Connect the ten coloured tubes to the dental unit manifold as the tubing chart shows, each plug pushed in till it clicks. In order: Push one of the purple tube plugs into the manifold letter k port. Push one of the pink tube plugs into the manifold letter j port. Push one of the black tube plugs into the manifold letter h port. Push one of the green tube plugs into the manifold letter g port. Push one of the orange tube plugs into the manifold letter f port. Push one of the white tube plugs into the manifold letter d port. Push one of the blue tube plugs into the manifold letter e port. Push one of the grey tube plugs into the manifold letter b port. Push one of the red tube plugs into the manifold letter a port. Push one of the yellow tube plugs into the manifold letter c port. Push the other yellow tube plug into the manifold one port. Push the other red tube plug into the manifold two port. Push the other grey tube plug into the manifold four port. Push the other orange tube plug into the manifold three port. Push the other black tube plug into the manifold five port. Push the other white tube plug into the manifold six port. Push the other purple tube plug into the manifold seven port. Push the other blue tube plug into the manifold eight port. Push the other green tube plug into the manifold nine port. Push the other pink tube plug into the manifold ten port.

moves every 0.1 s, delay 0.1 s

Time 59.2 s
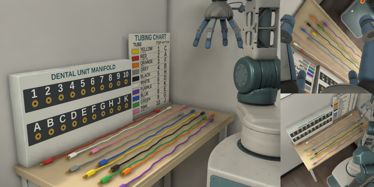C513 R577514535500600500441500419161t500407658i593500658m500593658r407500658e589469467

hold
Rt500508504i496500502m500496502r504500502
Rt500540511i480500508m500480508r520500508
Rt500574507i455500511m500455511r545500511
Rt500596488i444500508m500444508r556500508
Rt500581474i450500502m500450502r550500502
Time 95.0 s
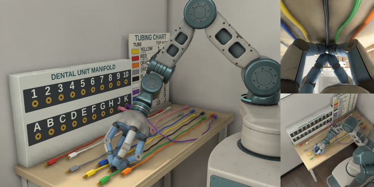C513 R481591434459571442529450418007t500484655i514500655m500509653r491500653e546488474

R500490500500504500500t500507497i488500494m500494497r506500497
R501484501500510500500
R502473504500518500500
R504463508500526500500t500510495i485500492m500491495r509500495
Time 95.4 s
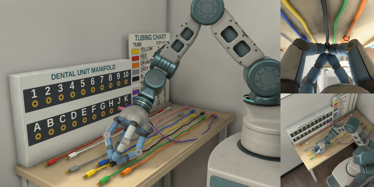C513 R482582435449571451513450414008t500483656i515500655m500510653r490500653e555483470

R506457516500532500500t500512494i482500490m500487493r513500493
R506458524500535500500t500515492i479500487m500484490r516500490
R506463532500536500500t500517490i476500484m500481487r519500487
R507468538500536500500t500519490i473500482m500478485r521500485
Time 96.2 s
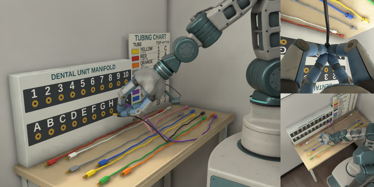C513 R486559468431571518434449445005t500485655i514500655m500509653r492500653e589470458

R500501551501533499500e480503497
R496506551501528500500
R494513551501520500500
R493517548501511500500
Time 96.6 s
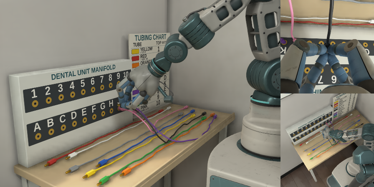C513 R486561486441571539419449469005t500485655i514500655m500509653r492500653e580471458

R490523543501505499500
R488525535
R489520524
R493514514
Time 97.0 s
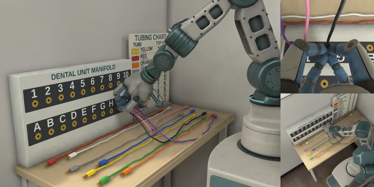C513 R482570502443571542418450473005t500485655i514500655m500509653r492500653e569475463

R496508506
Rt500517490i473500482m500479485r521500485
Rt500512493i481500488m500486491r513500491
Rt500507497i488500494m500493497r506500497
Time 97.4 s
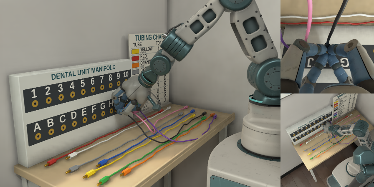C513 R481572503443571542418450473006t500485655i514500655m500509653r492500653e567476464

Rr506500496
Rm500493496r507500496
Rt500509496i487500493m500492495
hold
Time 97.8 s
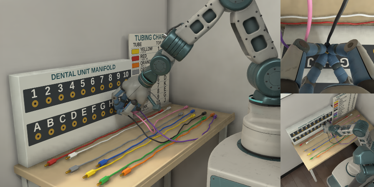C513 R481572503443571542418450473007t500484656i514500656m500510654r490500653e567476464

hold
hold
R497500501
R494499503
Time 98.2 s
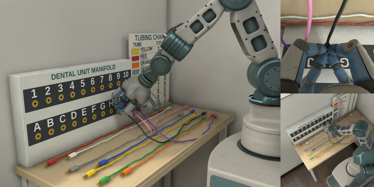C513 R480572503443571542418450473007t500484656i514500656m500510653r491500653e567476464

R493499503
R495500503
R496500503
R496500503
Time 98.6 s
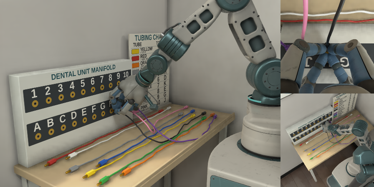C513 R478572505443571542418450473007t500484656i514500656m500510653r491500653e565477464

R495499504
R495499504
R495498505500499501500
R493498506t500511494i483500490m500488493r512500493
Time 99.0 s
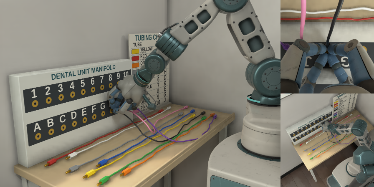C513 R476572506443571542418450472007t500484656i514500656m500510653r491500653e564477465

R491498508t500513493i479500488m500485491r515500491
R490499508501500501500t500515491i476500485m500482488r518500488
R492499506506501508500t500517490i473500482m500479486r521500486
R495499505510501514500t500519488i470500479m500476483r523500483
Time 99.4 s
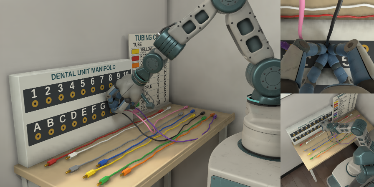C513 R474571507441568543419449471005t500485655i514500656m500509653r492500653e563478466

R497498503508500512500t500520488i469500478m500476482r525500482
hold
Rr524500482
hold
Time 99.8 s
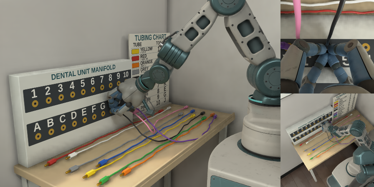C513 R475572507435560547424444468005t500485655i514500656m500509653r492500653e562479464

hold
R497498502t500518490i472500481m500479485r521500485
R499500501t500507496i486500491m500493495r507500495
R500500500t500494501i504500500m500510503r489500503
R501500499t500490502i511500501m500516504r483500504
R502500498t500489502i512500502
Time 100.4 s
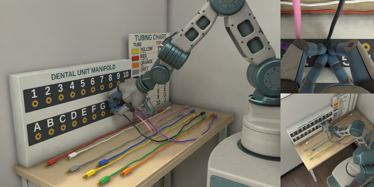C513 R475572507435559547425443467010t500482655i516500655m500512653r489500653e562479464

R503499497t500491502i512500503m500514505r486500505
R505495495t500496501i505500501m500512504r488500504
R509491489500499500500t500501500i500500501m500511503r489500503
R514488475501495500500i498500500m500508502r492500502
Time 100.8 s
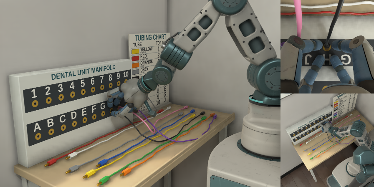C513 R477570505434559547425443467035t500472658i528500658m500526657r474500658e565478462

R517485461501490499500m500499500r501500500
R515486450501481498500m500496499r504500499
R510490443502473498500
R505495440502467498500
